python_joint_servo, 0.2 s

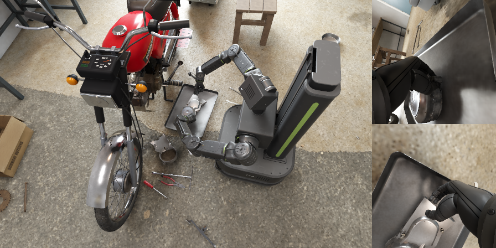R joints 75 63 -113 81 98 -48 124, 483 -375 50, 25 67 -70, -25 -65 -71, 24, tips 13 21 104, 20 58 105, 5 57 105, -9 33 55, -18 33 50. L joints 59 -3 -97 46 118 -52 -121, 461 -141 21, 24 -31 -92, 79 61 0, 2, tips 12 -31 103, 13 -55 104, 5 -38 53, -8 -36 47, -18 -35 43. Torso joints 16. Base. Camera 161 655 1551, 19 -44 -88, -96 -26 -7
right.servo_j([1.305, 1.106, -1.972, 1.406, 1.704, -0.835, 2.164])
right.gripper.move(0.024)
right.move_thumb(0.013, 0.021, 0.104)
right.move_index(0.020, 0.058, 0.105)
right.move_middle(0.005, 0.057, 0.105)
right.move_ring(-0.009, 0.033, 0.055)
right.move_little(-0.018, 0.033, 0.050)
left.servo_j([1.035, -0.054, -1.687, 0.804, 2.054, -0.906, -2.110])
left.gripper.move(0.002)
left.move_thumb(0.012, -0.031, 0.103)
left.move_index(0.013, -0.055, 0.104)
left.move_middle(0.005, -0.038, 0.053)
left.move_ring(-0.008, -0.036, 0.047)
left.move_little(-0.018, -0.035, 0.043)
torso.move(0.016)
base.move(0.000, 0.000, 0.000)

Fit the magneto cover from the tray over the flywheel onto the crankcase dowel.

right.servo_j([1.296, 1.111, -1.975, 1.416, 1.699, -0.820, 2.173])
right.move_thumb(0.013, 0.022, 0.105)
right.move_index(0.020, 0.057, 0.105)
right.move_middle(0.005, 0.058, 0.105)
left.servo_j([1.036, -0.052, -1.687, 0.808, 2.054, -0.905, -2.108])
left.gripper.move(0.000)
left.move_thumb(0.018, -0.067, 0.079)
left.move_index(0.026, -0.005, 0.062)
